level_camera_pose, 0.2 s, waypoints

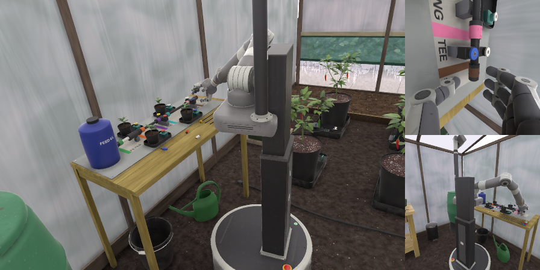R -102 723 1966, -64 61 46, -49 -79 37, 53, tips 0 -39 176, 30 37 178, 0 37 178, -30 37 178. Base. Camera 794, -5 47 88, 99 11 0
R474681742436561546451421537053t500500500i500500500m500500500r500500500 B500500500

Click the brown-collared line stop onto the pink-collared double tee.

R480670740436562546451421537053i500501500
